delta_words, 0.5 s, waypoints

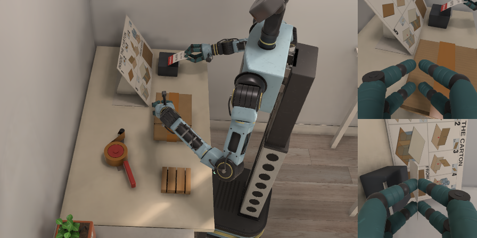R 128 1453 1664, -95 30 0, -30 -95 9, 0, tips 19 -5 130, 19 6 130, -19 6 130, -19 -6 130. L 0 1392 1239, -17 58 80, 98 0 21, 2, tips 18 9 131, 19 -9 131, -19 -10 131, -19 9 131. Base. Camera 1609, 4 77 64, 100 -6 0

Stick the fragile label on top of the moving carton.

R left 33 up 34 near 127 tipnear 11 ccw 3t500508497i500487493m500486493r500513494 L right 8 away 8 cw 4 open 1i500500500m500500500r500500500 B500500500
